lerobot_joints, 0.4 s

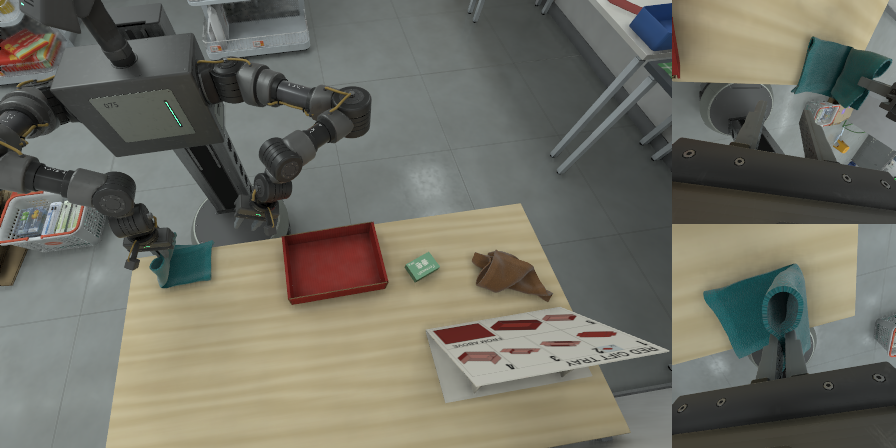R joints 117 -6 -121 99 -61 23 12, 471 -29 122, -1 -14 -99, -1 -99 14, 6. L joints 97 60 -90 123 -62 20 -21, 442 232 167, -1 -55 -84, -1 -84 55, 40. Torso joints 681. Base. Camera 905 444 995, -45 5 -89, 16 99 -2
{"right_j1.pos": 116.6, "right_j2.pos": -5.7, "right_j3.pos": -121.0, "right_j4.pos": 99.1, "right_j5.pos": -61.0, "right_j6.pos": 23.3, "right_j7.pos": 12.0, "right_grip.pos": 5, "left_j1.pos": 96.9, "left_j2.pos": 59.7, "left_j3.pos": -90.4, "left_j4.pos": 122.7, "left_j5.pos": -61.6, "left_j6.pos": 20.0, "left_j7.pos": -20.5, "left_grip.pos": 37, "t1.pos": 681.0, "forward.pos": 0.0, "left.pos": 0.0, "turn_left.pos": 0.0}

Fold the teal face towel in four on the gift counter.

{"right_j1.pos": 113.4, "right_j2.pos": -12.1, "right_j3.pos": -122.6, "right_j4.pos": 92.7, "right_j5.pos": -62.0, "right_j6.pos": 23.8, "right_j7.pos": 12.1, "right_grip.pos": 5, "left_j1.pos": 96.8, "left_j2.pos": 60.2, "left_j3.pos": -90.5, "left_j4.pos": 122.6, "left_j5.pos": -61.7, "left_j6.pos": 20.1, "left_j7.pos": -21.2, "left_grip.pos": 37, "t1.pos": 681.0, "forward.pos": 0.0, "left.pos": 0.0, "turn_left.pos": 0.0}
